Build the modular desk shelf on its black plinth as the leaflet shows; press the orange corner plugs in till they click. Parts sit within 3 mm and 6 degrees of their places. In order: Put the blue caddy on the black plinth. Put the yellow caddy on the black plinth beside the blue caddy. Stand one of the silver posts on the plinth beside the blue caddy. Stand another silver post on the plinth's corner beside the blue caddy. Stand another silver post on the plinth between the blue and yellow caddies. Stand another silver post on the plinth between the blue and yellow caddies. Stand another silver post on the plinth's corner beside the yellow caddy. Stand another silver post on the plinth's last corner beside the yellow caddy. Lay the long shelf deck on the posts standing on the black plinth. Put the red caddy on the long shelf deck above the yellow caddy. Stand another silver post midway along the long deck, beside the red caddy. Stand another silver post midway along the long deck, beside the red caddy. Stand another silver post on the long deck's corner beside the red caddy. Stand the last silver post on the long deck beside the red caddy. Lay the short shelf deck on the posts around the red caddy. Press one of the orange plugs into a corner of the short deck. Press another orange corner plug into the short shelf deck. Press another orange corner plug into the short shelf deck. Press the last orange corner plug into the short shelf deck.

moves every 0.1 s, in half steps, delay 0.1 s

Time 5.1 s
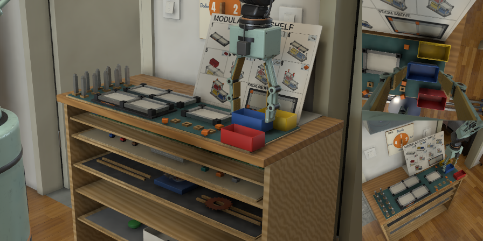C519 R549622637500600500573500432107e489445595

R427462546
R420470551
R413480553
R413482553
R411484553
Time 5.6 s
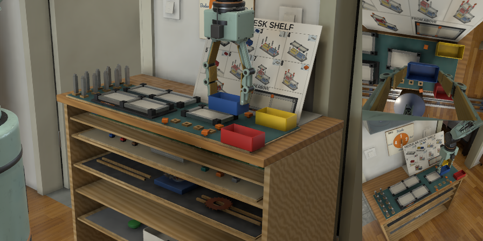C519 R530613649501600500573499432107e475436601

R413488553
R413492555
R411494555
R413500555
R413502553
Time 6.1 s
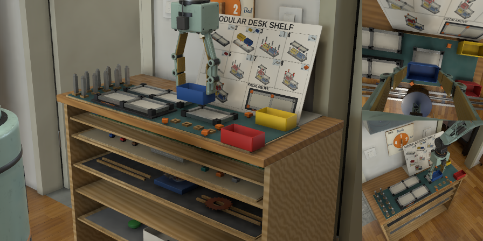C519 R507610663501600499573499432107e460431609

R413506553
R411510553
R413514555
R417516552
R427518546
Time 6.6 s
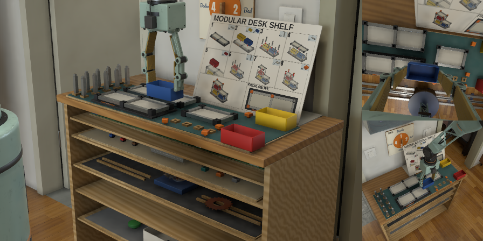C519 R484612678501600499573499432107e446432620

R443520536
R466520522
R484518511
hold
R500504500
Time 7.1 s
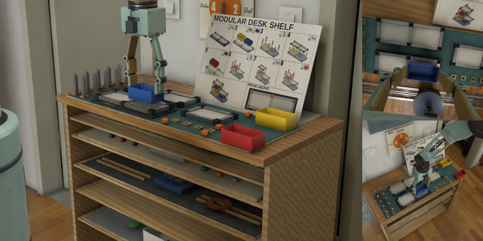C519 R471617686500600499573499432107e440435627

hold
hold
R502510500
R502520500
R502522500
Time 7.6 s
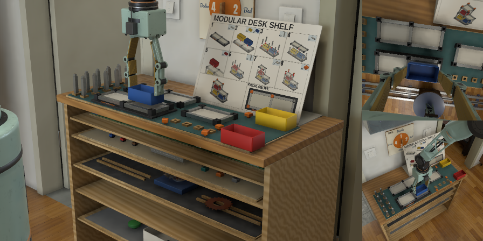C519 R471618686500600500573500432107e441436627

R500514500
R500506500
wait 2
R500502500500500500510
R500502500500500500507
hold
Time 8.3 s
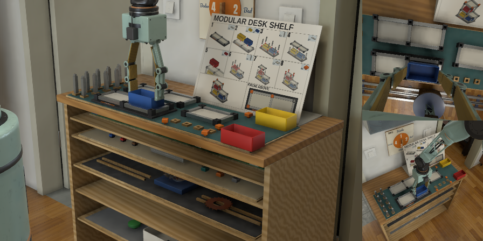C519 R471622686500600500573500432107e442438629

hold
hold
hold
R502490500
R507474497
R526462488
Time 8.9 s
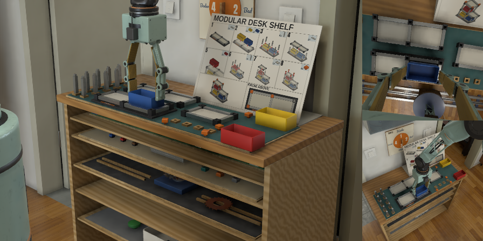C519 R471621686500600500573500432114e441437629

R555464475
R582474462500500500507
R597480457
R602486455
R603492456
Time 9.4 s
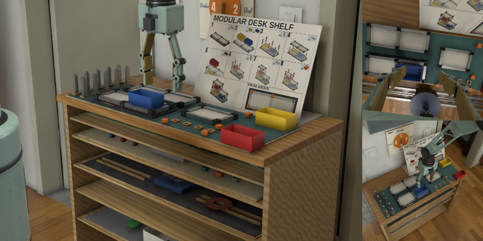C519 R487613679500600501573501432116e449433620

R605498458
R605502458
R605506460
R603508460
R605508460
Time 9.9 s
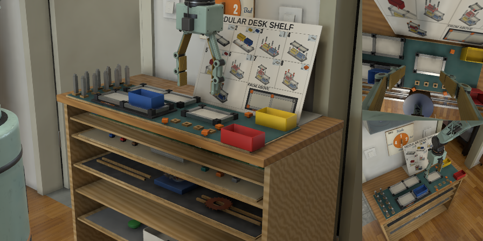C519 R514612667499600501573501432121e466436611

R605510460
R605514460
R605514460
R603514460
R603516460
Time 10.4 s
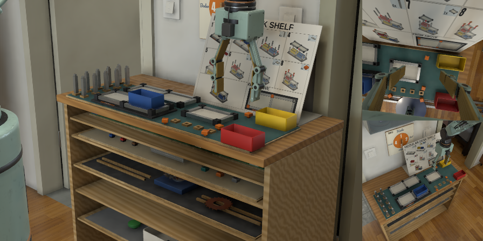C519 R542615656498600500573501432121e482444604

R598518463
R587520467
R563518477
R537518486
R517514495
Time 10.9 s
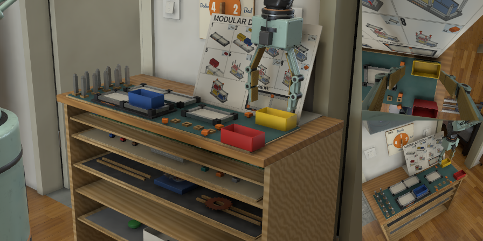C519 R566619647498600500573502432121e496454598

R504510499
hold
hold
hold
R500508502
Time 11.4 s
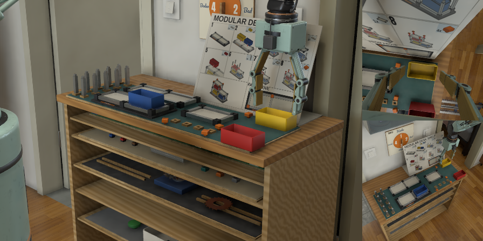C519 R568621646500600500573500432121e497456598

R500518502
R500522500
R498516500500500500481
R500508500
R500506500
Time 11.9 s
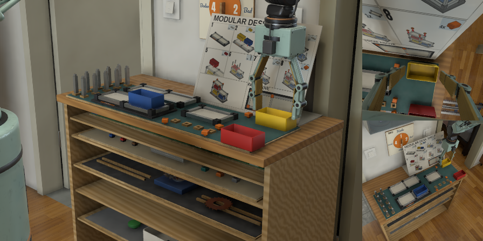C519 R568625646500600500573500432119e498458599

hold
hold
R500502500500500500494
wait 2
R500484500
R495464503
R471452515
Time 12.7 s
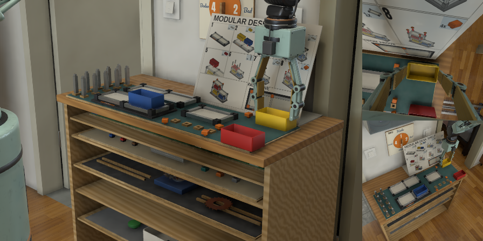C519 R568625646500600500573500432107e498457599

R442456530
R420468540
R410474547
R406482548
R404484548
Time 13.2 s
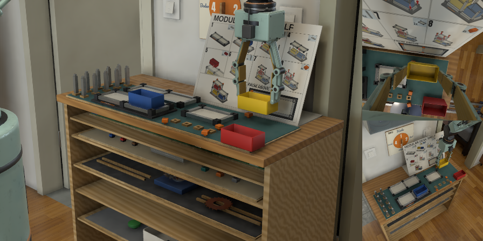C519 R552615655502600500573499432107e486446602

R406484548
R406484548
R406484548
R406484548
R406484548
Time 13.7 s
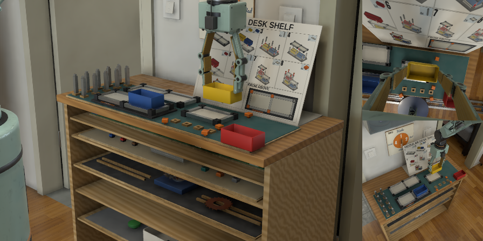C519 R527610667501600500573499432107e470439610

R406486548
R406482550
R406484548
R406486548
R406484550
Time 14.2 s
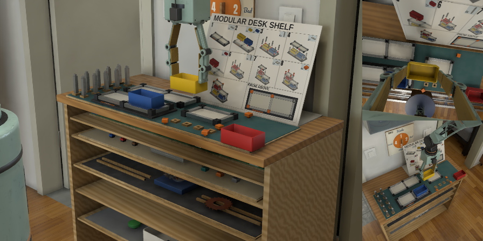C519 R502606680501600500573499432107e454434617

R406486550
R406488548
R406492548
R406492548
R406498548
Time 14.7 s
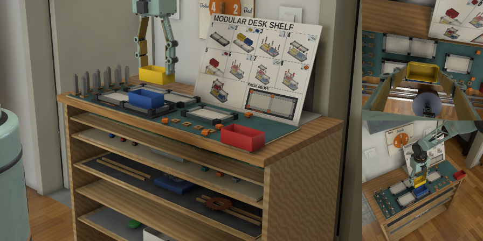C519 R477603693501600500573499432107e439431623

R406508548
R409524545
R416538540
R438552529
R462558520
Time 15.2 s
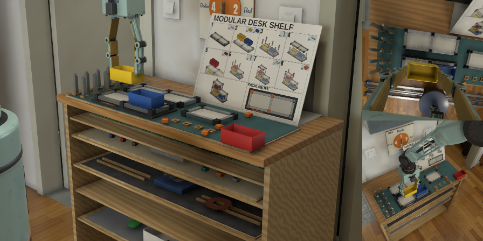C519 R452607705501600499573498432107e425434632

R484550509
R495532503
R502514498
hold
hold
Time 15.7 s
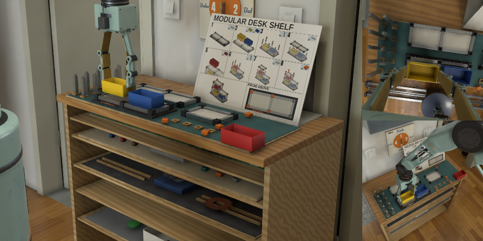C519 R447617708500600500573500432107e424440639

hold
R500510500
R500520500
R500522500
R498514500
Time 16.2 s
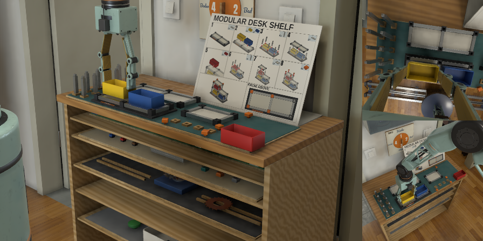C519 R447619708500600500573500432107e425441640

R498506500
hold
hold
R502502500500500500510
R502502500500500500507
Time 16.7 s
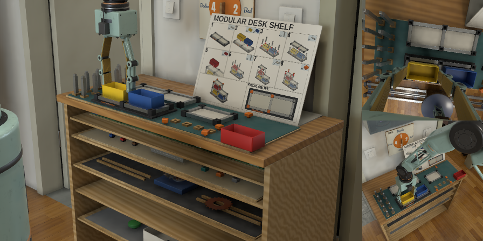C519 R447621708500600500573500432107e425442640

hold
hold
R496490499
R491474503
R477458512
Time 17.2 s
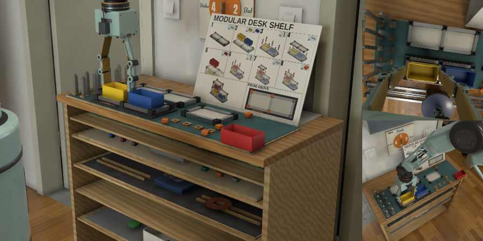C519 R447620708500600500573500432114e425442640

R457448525
R437450535498500500460
R422460541498500500460
R417476546500500500460
R415484546500500500460
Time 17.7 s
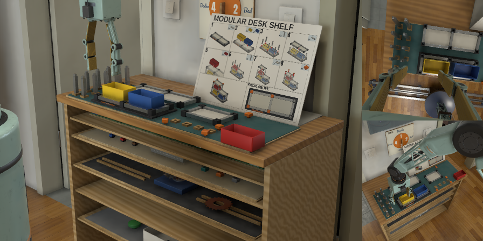C519 R432608716501600500573499432104e415437638

R424496541500500502460
R437508535502500502460
R457518525502500502460
R476520512502500502468
R493516505
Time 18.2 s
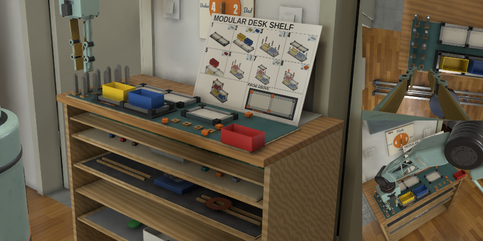C519 R415609725501600499573499431032e403440643

hold
hold
R500500500
hold
R500508500
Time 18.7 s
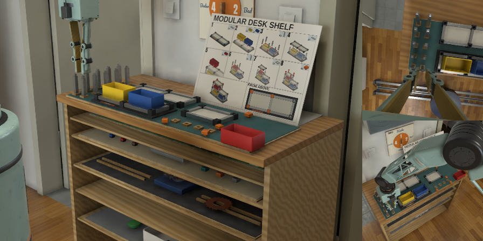C519 R415611725500600500573500431022e403441644

R500522500
R500536500
R500540500
R500532500
R500520500
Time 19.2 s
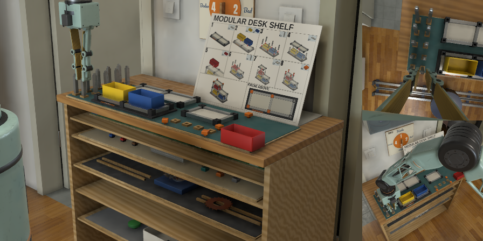C519 R415618725500600499573500431022e404445648

R500512500500500500478
R500508500
hold
hold
hold
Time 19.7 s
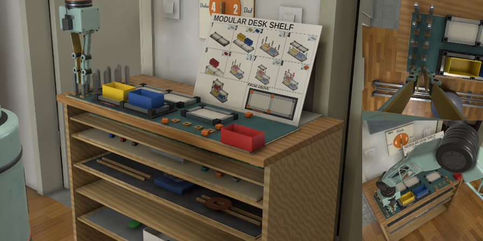C519 R415620725500600499573500431011e404447649

hold
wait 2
R500482500
R503462494
R521448473
R541450451
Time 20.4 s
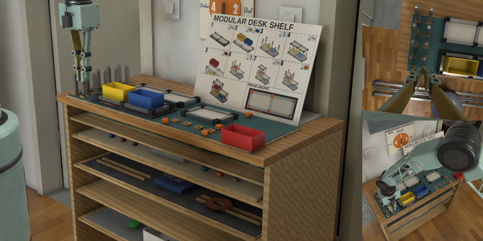C519 R415617725500600500573500431011e404444647

R557460431
R565472422
R569486421
R569492421
R571494421
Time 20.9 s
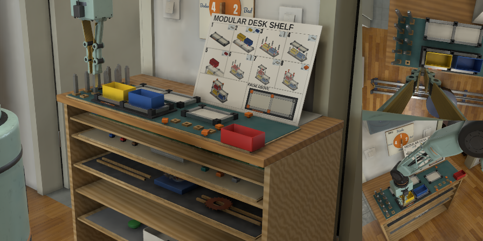C519 R430608708499600501573501431011e413432634

R573498422
R575500422
R575502424
R576504426
R580506429
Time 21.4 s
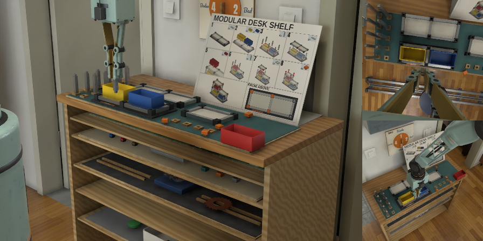C519 R449607687499600501573501431011e425426623

R581510431
R582512440
R576514451
R565518465
R544518480
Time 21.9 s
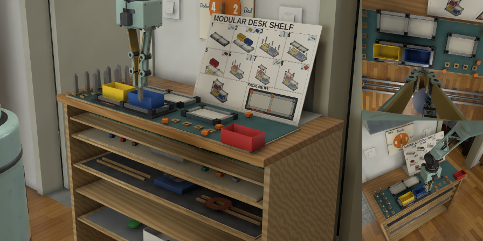C519 R470609670499600501573501431011e439425615

R524518492
hold
R502504500
hold
hold
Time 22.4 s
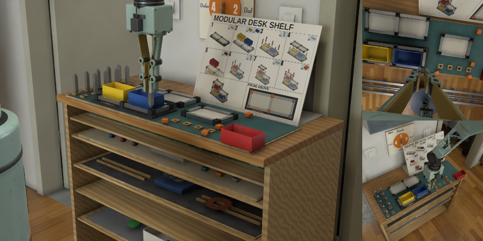C519 R476612667500600499573500431011e443427616

R500508500
R500516500
R500520500
R500516500
R500510500
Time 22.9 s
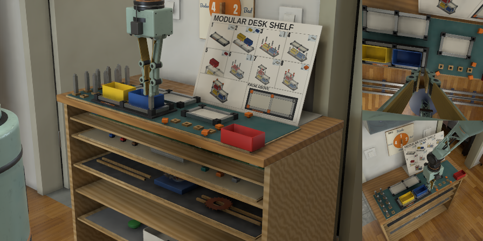C519 R476615667500600499573500431011e444429617

hold
hold
R500500500
hold
hold
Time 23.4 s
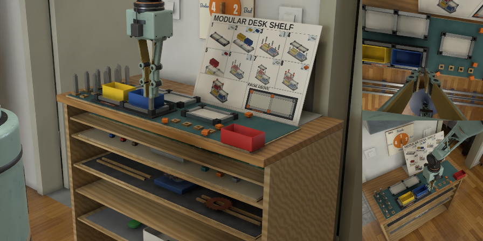C519 R476616667500600499573500431011e445429618

hold
R500500500500500500511
hold
hold
hold
hold
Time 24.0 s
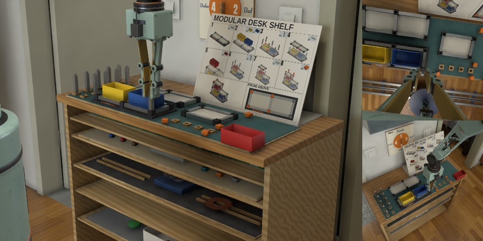C519 R476616667500600500573500431022e445429618

hold
R500492500
R500470500
R497448504
R489430514
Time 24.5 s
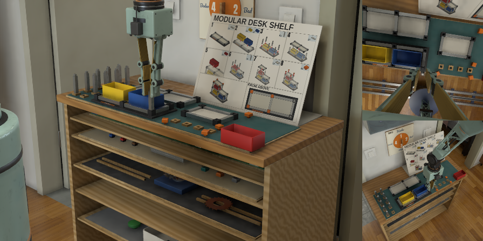C519 R476614667500600500573500431022e444428616

R474430532
R454446555
R440472577
R431496587
R429510589
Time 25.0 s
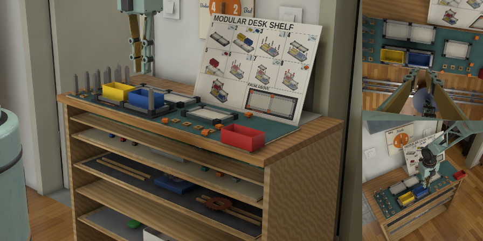C519 R467599678501600500573499431022e433421614

R429520591
R431524591
R431524589
R431522589
R429520589
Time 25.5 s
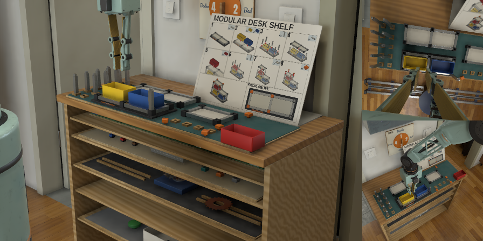C519 R449603702501600498573498431022e423430629

R429518589
R429516591
R431518587
R440518577
R453518561
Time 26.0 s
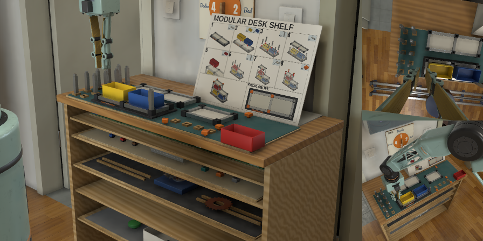C519 R431607725501600498573498431022e412441643

R469518537
R484516520
R497510508
hold
hold
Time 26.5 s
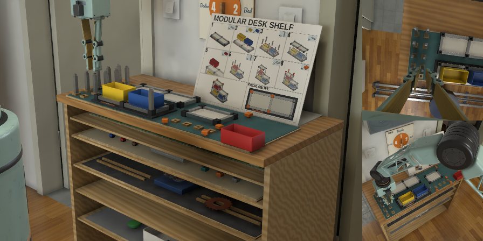C519 R423611735501600499573499431022e408447649

hold
R500514500
R500530498
R500540500502500500500
R500536500
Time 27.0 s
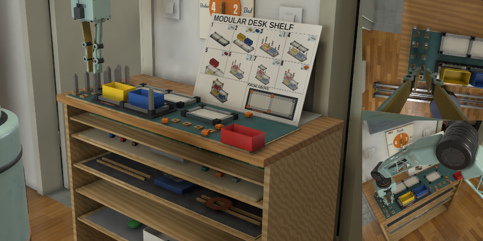C519 R423614734500600499573499431022e408449650

R500526500
R500518500500500500478
R500508500
R500504500
hold
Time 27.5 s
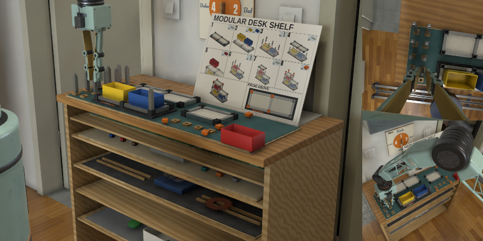C519 R423620735500600500573500431022e409452652

hold
hold
hold
hold
hold
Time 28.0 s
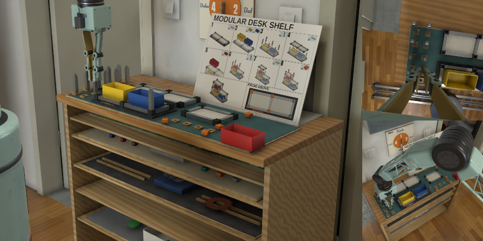C519 R424620735500600500573500431011e409452652

R500480500
R505456497
R526432482
R549428466
R571436454
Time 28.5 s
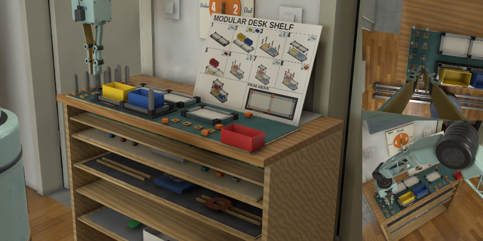C519 R425612733501600501573500431011e409447648

R581454447
R588476443
R590486439
R592496439
R590502439
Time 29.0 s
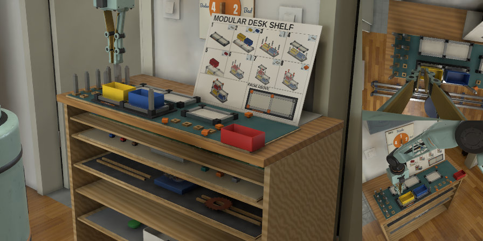C519 R447601719499600501573501431011e422436636

R590508439
R588512439
R589514437
R587514436
R583518432
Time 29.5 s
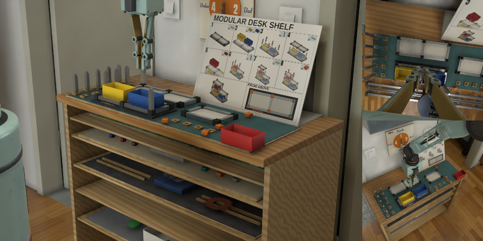C519 R470603703499600501573501432011e436434628

R577520431
R561526432
R541528440
R520526459
R508520479
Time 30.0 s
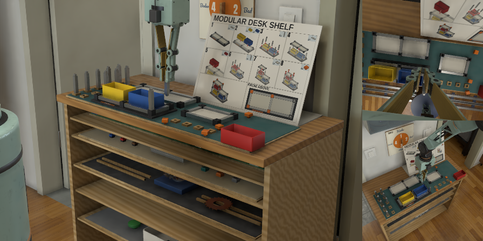C519 R489610685499600501573502431011e449434621

R501512494
hold
hold
hold
R500508500
